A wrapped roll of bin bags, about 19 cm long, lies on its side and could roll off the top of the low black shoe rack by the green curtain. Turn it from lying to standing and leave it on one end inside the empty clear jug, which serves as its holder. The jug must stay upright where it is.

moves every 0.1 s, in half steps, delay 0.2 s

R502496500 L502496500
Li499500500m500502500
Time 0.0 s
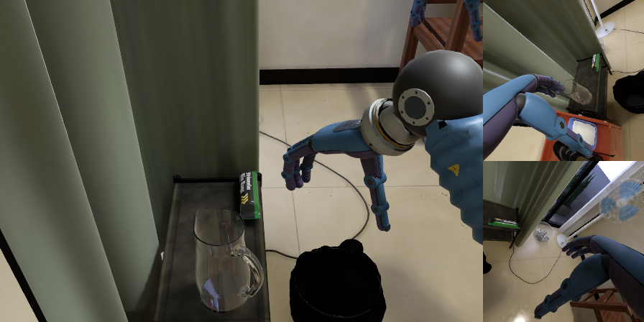C538 R607597481500600500430500571116t515473639i523611642m506611642r489611637e715542549 L531611364500600500570500428116t515527639i523389642m506389642r489389637e612628271

Li497500500m499521499r500512501
Li495500500m499554482r499550491
Li494500500m500566458r500572464
Li495500500m501549444r502560437
Lm502521460r502527446
hold
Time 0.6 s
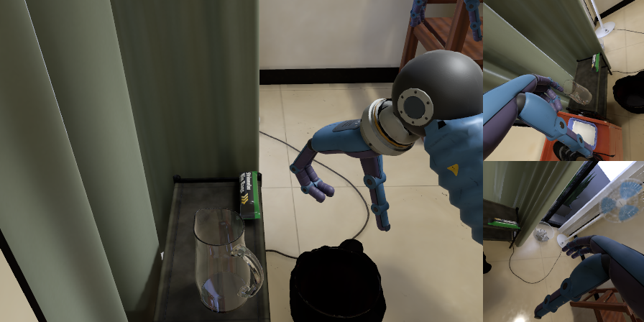C538 R607597481500600500430500571116t515473639i523611642m506611642r489611637e715542549 L531611364500600500570500428090t515527639i517389642m505455611r489455613e611628271

Lm500501495r501500492
Lt500499500m500500498
L501498504t500496502i500504500
L498502512500498500500t500493502i500508500
L494510525499494496500t500490502i500510500
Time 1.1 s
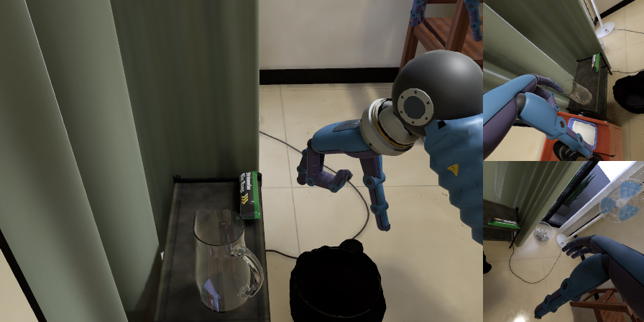C538 R607597481500600500430500571116t515473639i523611642m506611642r489611637e715542549 L531611364500600500570500428084t515527639i515389642m506466581r491469571e611628271

L488518539497490493500t500490501i500510500
L482526556497486491500t500491503i500510500
L477534571497482491500t500489501i500510500
R504496501 L473540583496480489500t500489500i500510500
L471544589496480489500t500490499i500510500e448496565
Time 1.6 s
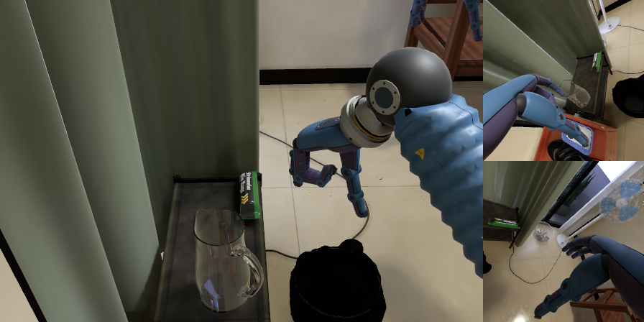C538 R606597481500600500430500571116t515473639i523611642m506611642r489611637e715542548 L528617374506600498575494435061t515512644i515405642m507466581r491469571e606625274

L470546591498478490500t500495500i500511500
L470548593498478488500t500495498i500511500
L470548593496478487500t500495498i500511500
L470546593496478489500t500495500i500511500
R502496498 L469548588498478490500t500493501i500505500
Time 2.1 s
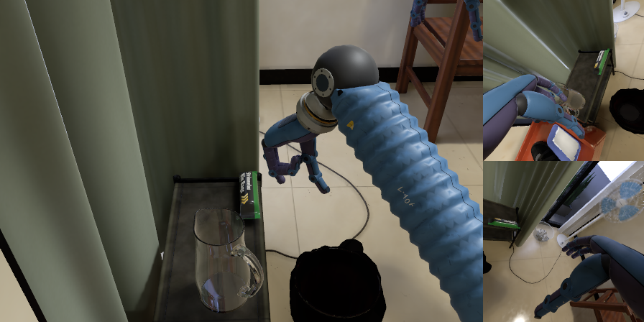C538 R607597481501600500430500571116t515473639i523611642m506611642r489611637e715542548 L520630397518598496585482451042t515501643i515423642m507466581r491469571e593624291

L469554584498478490500t499491501i500505500
L468560578496478489500t499489501i500503500
L467566572496478489500t499496501i500501500
L466572566496478489500t499497501i500505499m500501498r500500498
L465578561496478489500t499499500i500501500m500501500r500499500
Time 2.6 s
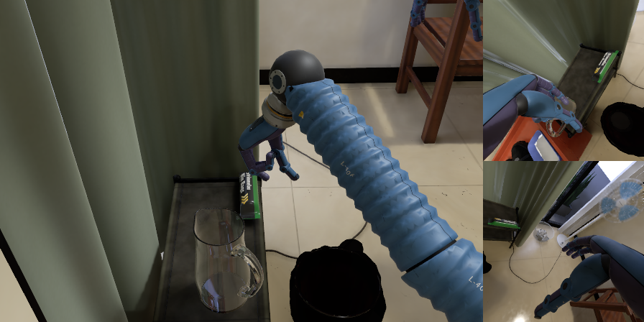C538 R607597481500600500430500571116t515473639i523611642m506611642r489611637e715542548 L512645418530595497590470469027t516490644i515433642m506465580r491469571e586630317

L465580559496478489500t499497500r500500501
L465582557496478489500r500500501
L463582555496478489500t499496500
L463582555496478489500
L465580555498478490500t499496500
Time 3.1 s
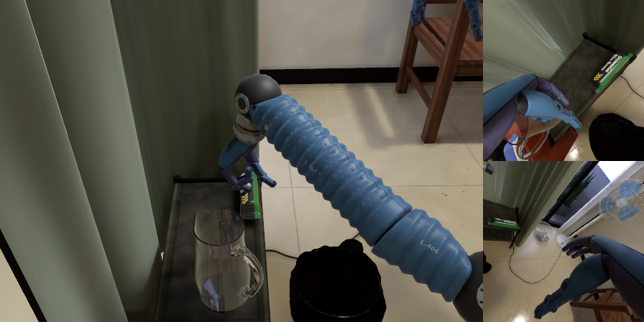C538 R607597481500600500430500571116t515473639i523611642m506611642r489611637e715542548 L503666435542591500590458489025t516489644i515434642m506464580r491469571e584634340

L468576554498480490500t499496500
L471566546497482491500t499499500i500502500
L476554537497484493500t499497500i500504499m500502498r500500498
L484538526496488497500t499499500i500499500m500502500r499500500
L491524517498492500500t499499500i500499500r500500501
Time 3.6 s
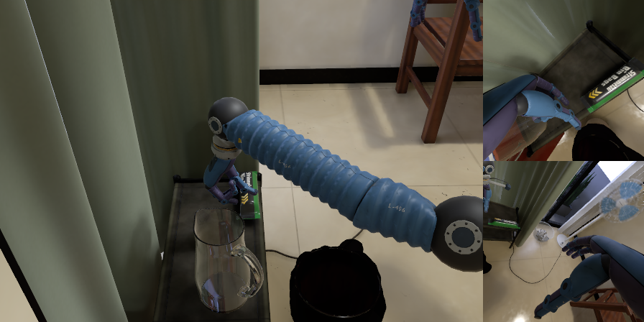C538 R607597481500600500430500571116t515473639i523611642m506611642r489611637e715542548 L494686448552586505585448506023t516487644i515435642m506464580r491469570e583630365

L497512510t499496500i500502499m501501499r500500499
Lm501501496r500500496
L502496500500500500500m500500496
Lt499499500i500497501m500502501r500500502
Lt499499500m500501501
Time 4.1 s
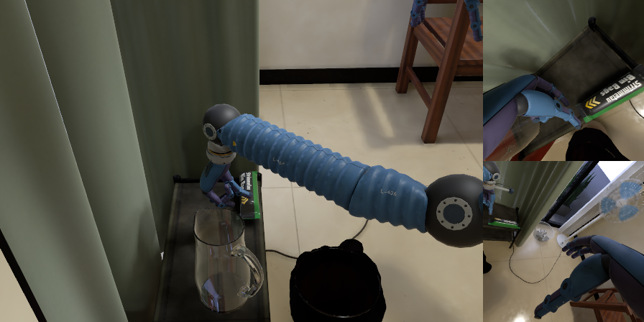C538 R607597481500600500430500571116t515473639i523611642m506611642r489611637e715542548 L492691452552585507584447511019t516485644i515438641m507464579r491468567e582627374

hold
Lm500501501
L502494498
L502492498
L502492498
hold
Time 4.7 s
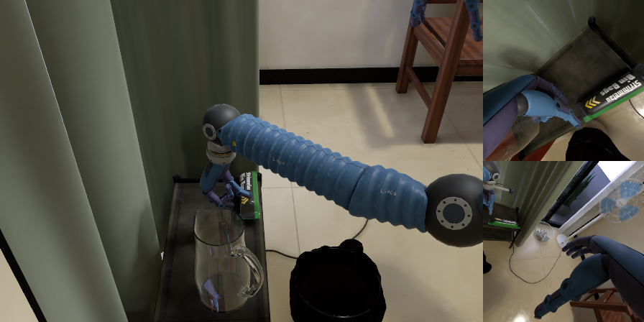C538 R607597481500600500430500571116t515473639i523611642m506611642r489611637e715542548 L492691452553585507584447511021t516485644i515434642m506464579r491468570e582627374

hold
L502500500500502500500
L504508501500504500500t499498500i500502500
L504522503500508500500t499496500i500503499m501502498r500500497
L506534503500512498500t499500500i500499500m500502501r500500501
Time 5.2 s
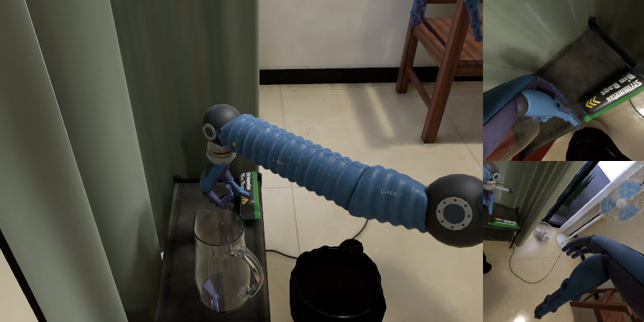C538 R607597481500600500430500571116t515473639i523611642m506611642r489611637e715542548 L492691451553585506584447510021t516485644i515434642m506464579r491468570e582627374

L506538503500512498500t499496500i500503499m500501500r500500499
L506536503502510500500t499499500i500498501m500501501r500500502
L508530503502508500500
L512524504r500500501
L516514504
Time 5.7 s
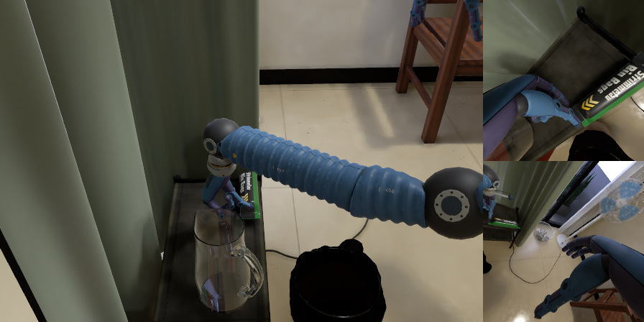C538 R607597481500600500430500571116t515473639i523611642m506611642r489611637e715542548 L493700452554584502584446503018t516484644i515437641m506464579r491468570e583627378

L522506503
L524500504
L523498506
L518496505
L514496502
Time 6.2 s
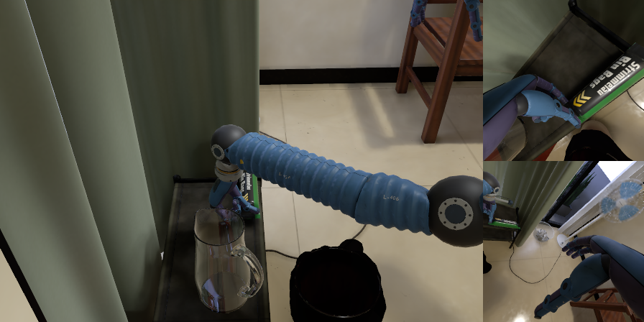C538 R607597481500600500430500571116t515473639i523611642m506611642r489611637e715542548 L497705453554584501584446501020t516484644i515434642m506464579r491469571e585630377

hold
hold
hold
hold
Lt499497500i500504500m500501501
Lt499495500i500505500
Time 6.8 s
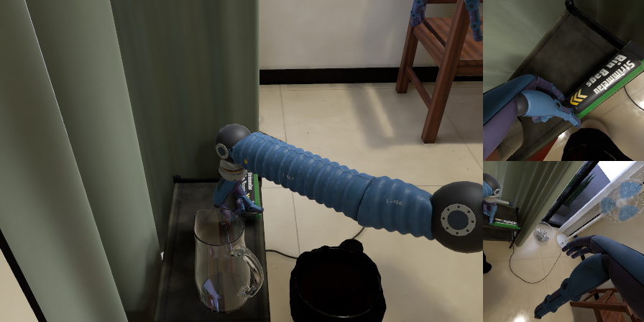C538 R607597481500600500430500571116t515473639i523611642m506611642r489611637e715542548 L499705454554584501584446501020t516484644i515434642m506464579r491469571e587632376

Li500506500
Lt499495500i500500499
Lt499495500
Lt499495500i500498500
Lt499495500
hold
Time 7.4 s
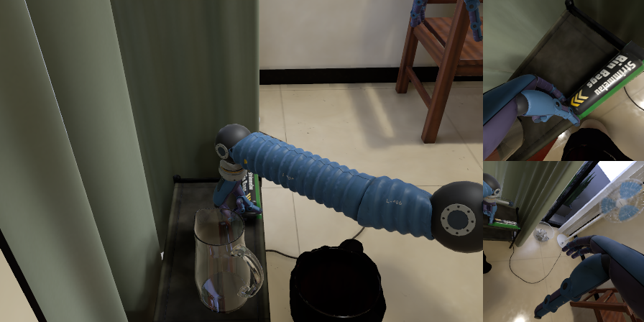C538 R607597481500600500430500571116t515473639i523611642m506611642r489611637e715542548 L499705454555584501584445501014t516480645i515437642m506464579r491469571e587632376

Lt499496500
Lt499496500
hold
Lt499496499
hold
Lt499496500
Lt499495500
hold
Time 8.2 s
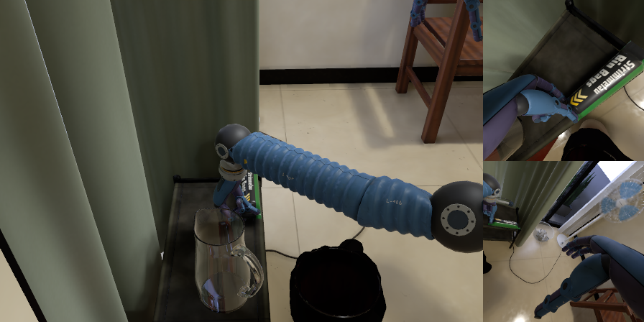C538 R607597481500600500430500571116t515473639i523611642m506611642r489611637e715542548 L499705454555584501584445501008t516473644i515436643m506464580r491469571e587632376

hold
Lt499497499
hold
Lt499496499
Lt499495499
Lt499497500i500504499
Lt499493500i501510497m501501498r500500497
Lt499488499i501514495m501500496r500500496
L502492500500500502500t500486499
L504488501499500506500t500485498i500507498m500500496r500499496
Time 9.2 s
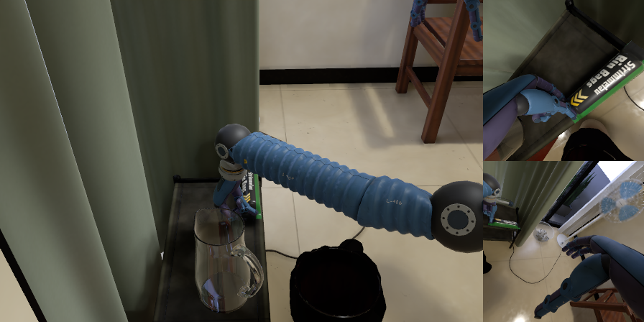C538 R607597481500600500430500571116t515473639i523611642m506611642r489611637e715542548 L499705454555584501584445501001t516467644i516439642m506465580r491468570e587632376

L504480503499500510500t499488498i500506499m500500496r500499496
L505468505500500514500i500508498m500500496
R504496501 L505458505499500520500i501510497m500500496r500499497
L507448507500500526500t500490499i501511497m500500496r500499497e504518462
L509438509500500530500t500489498r500499497
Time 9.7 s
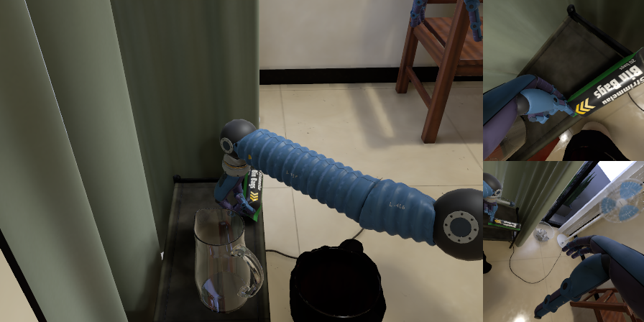C538 R607597481500600500430500571116t515473639i523611642m506611642r489611637e715542548 L499702454549587501587451502000t516459643i515444641m506463576r491467563e587634372

L510434512499500534500m500500496r500499497
L512430512499500536500i501511496r500499498
L512428512500500538500t500488498i502512496m500500496r500498498
L509428507499500536500
L507426505497500534500
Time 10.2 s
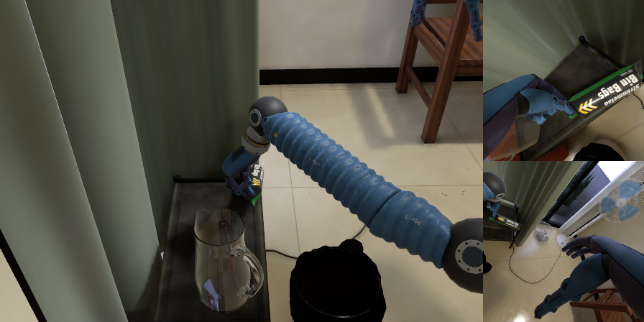C538 R607597481500600500430500571116t515473639i523611642m506611642r489611637e715542548 L500688457523597500597477502000t516459643i515445641m506462574r491466559e589639360

L507420497496500528500i501513495m501500496e491492478
L502416488494500523500e485484478
R502496500 L497410479493500517500e481478481
L494404471492500513500e478472483
L493398465491500509500e476468484
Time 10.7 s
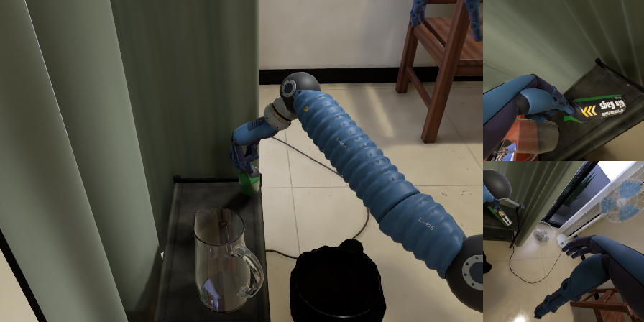C538 R607597481500600500430500571116t515473639i523611642m506611642r489611637e715542548 L500670457494600497600506502000t517458643i515444642m507462572r491464558e588639352

L490394458489498504500e472462486
L491392454488498502500
L489394454488500502500
L488392456488500502500
L489392454488498502500
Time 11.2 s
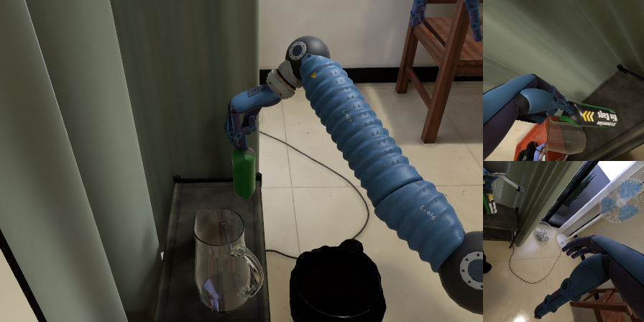C538 R607597481500600500430500571116t515473639i523611642m506611642r489611637e715542548 L497645447487598488599514502000t517458643i515444642m507462572r491464558e581630346

L489396452488500502500e472452486
L488404448488500502500e473452480
L486416443488500502500e479458477
L487432439488498502500e484466471
L484448431488498502500e490470460
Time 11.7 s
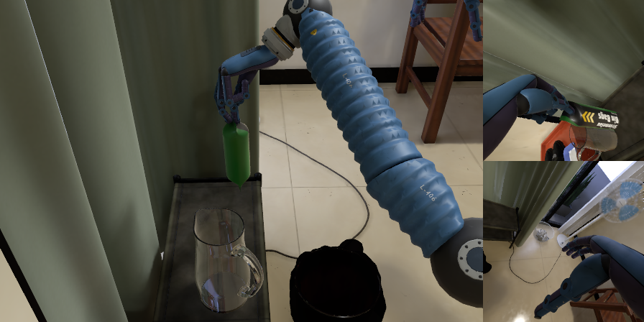C538 R607597481500600500430500571116t515473639i523611642m506611642r489611637e715542548 L493619433484596478599516500000t517458643i515444642m507462572r491464558e574618341

L483466425490500502500e495478453
L481476424490500502500e500482447
L485488427490500502500e502486448
L485494435491498503500e503490454
L488496446494498501500t498490499m500500496e504492462
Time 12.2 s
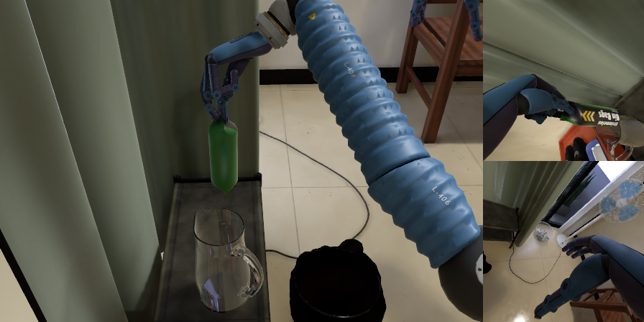C538 R607597481500600500430500571116t515473639i523611642m506611642r489611637e715542548 L488608415482593468598518499000t517458643i515444642m507462572r491464558e571610329

L494496461494500501500
L498494475
L498494486
L501494494
hold
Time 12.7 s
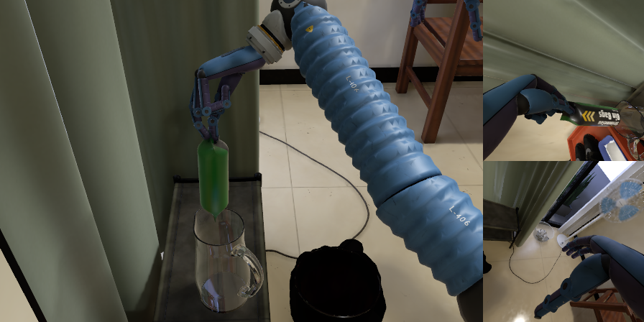C538 R607597481500600500430500571116t515473639i523611642m506611642r489611637e715542548 L485608402481591463598519498000t517458643i515444642m506463571r491464558e572608319

hold
hold
hold
hold
L504494503
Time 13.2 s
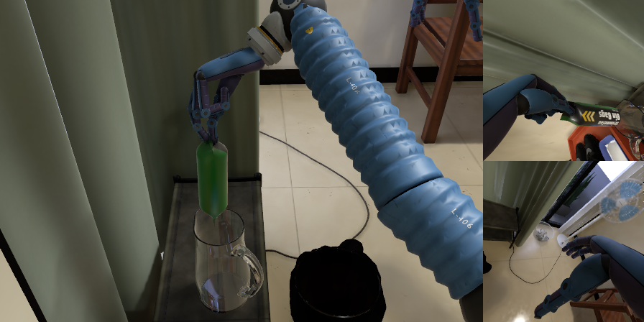C538 R607597481500600500430500571116t515473639i523611642m506611642r489611637e715542548 L485608401482591463598519498000t517458643i515444642m506463570r491464558e572607318

hold
hold
L502492500
hold
hold
L504496503
